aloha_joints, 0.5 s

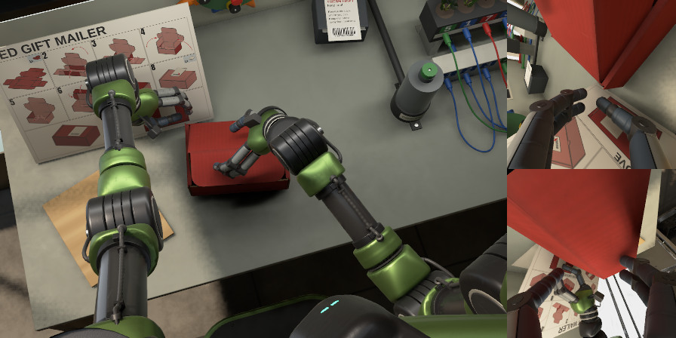R joints -23 -5 106 -8 -57 -110, 498 15 987, 15 60 -78, -86 47 20, 80, tips 0 -49 146, 12 48 146, -12 48 147. L joints -2 35 38 5 -81 -77, 637 94 902, 3 -69 -73, -25 70 -67, 14, tips 0 15 145, 12 -15 147, -12 -16 146. Torso joints 787. Base. Camera 88 78 2168, 29 -8 -95, -27 -96 0
[-0.042, 0.619, 0.665, 0.084, -1.421, -1.336, 0.11, 0.000, 0.015, 0.145, 0.012, -0.015, 0.147, -0.012, -0.016, 0.146, -0.396, -0.092, 1.844, -0.134, -0.999, -1.916, 0.63, 0.000, -0.049, 0.146, 0.012, 0.048, 0.146, -0.012, 0.048, 0.147, 0.787, 0.000, 0.000, 0.000]

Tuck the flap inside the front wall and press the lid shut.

[-0.257, 0.616, 0.628, -0.245, -1.283, -1.317, 0.12, 0.000, 0.016, 0.145, 0.012, -0.016, 0.147, -0.012, -0.015, 0.146, -0.397, -0.092, 1.843, -0.134, -0.999, -1.916, 0.64, 0.000, -0.049, 0.145, 0.012, 0.048, 0.147, -0.012, 0.047, 0.146, 0.787, 0.000, 0.000, 0.000]
